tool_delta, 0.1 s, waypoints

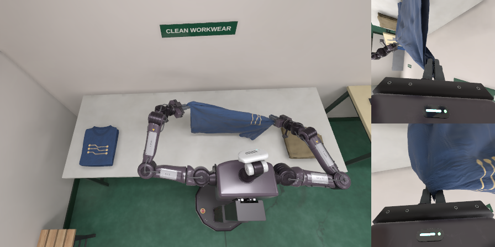R 561 1247 648, -41 56 72, -91 -24 -33, 8. L -29 1068 642, 76 47 45, -51 0 86, 4. Base. Camera 1554, -4 90 44, 100 4 0

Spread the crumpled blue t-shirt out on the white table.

R481489521500500500497 L493527514500500500497 B500500500
